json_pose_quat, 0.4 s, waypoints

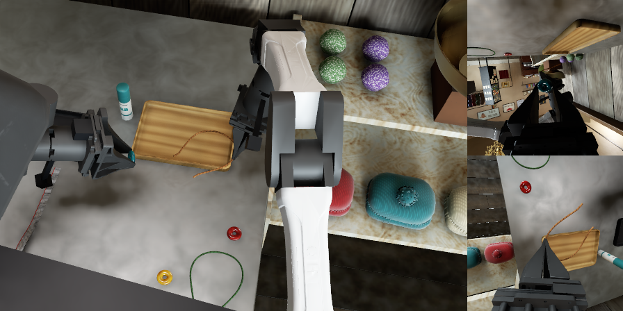R 463 -107 96, -20 21 -96, 4 98 21, 0. L 384 72 120, 48 -79 -37, 86 51 3, 27. Camera -99 -191 983, 53 8 -84, 25 -97 6
{"right": {"position": [0.463, -0.107, 0.096], "rotation": [0.104, -0.011, -0.989, -0.107], "gripper": 0.000}, "left": {"position": [0.384, 0.072, 0.120], "rotation": [0.494, 0.418, 0.714, -0.266], "gripper": 0.027}}

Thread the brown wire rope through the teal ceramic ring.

{"right": {"position": [0.464, -0.112, 0.101], "rotation": [0.127, -0.163, -0.971, -0.119]}, "left": {"position": [0.391, 0.022, 0.121], "rotation": [0.492, 0.418, 0.715, -0.266], "gripper": 0.024}}
